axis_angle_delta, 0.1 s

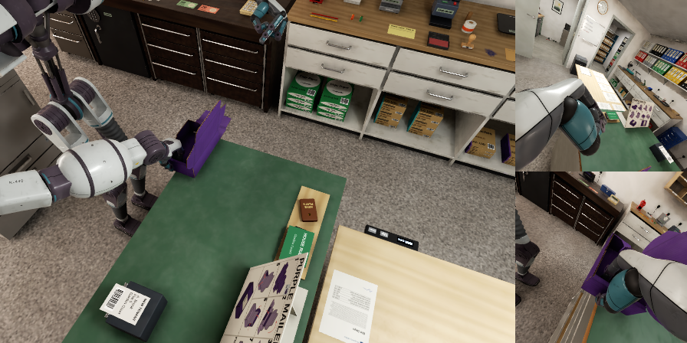R 467 -97 870, -1 -6 -100, 1 100 -6, 4, tips 21 48 152, 30 72 153, 6 72 153. L 693 247 1257, -6 -87 -49, -100 6 1, 0, tips 30 -54 100, 26 -60 154, 8 -55 93. Base. Camera 1019 -703 1879, -19 56 -81, 93 36 3

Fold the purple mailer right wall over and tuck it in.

right position: 0.0 0.0 0.0; gripper: 0.0; thumb: 0.1 1.9 -0.7; index: -0.1 -1.4 -0.6; middle: 0.0 -0.7 -0.3
left position: -1.0 -1.2 -0.7; rotation: 0.73 -0.33 -0.60 7.5; thumb: -0.1 -0.1 0.0; index: 0.0 0.0 0.0; middle: 0.0 0.0 0.0
base: 0.0 0.0 0.0
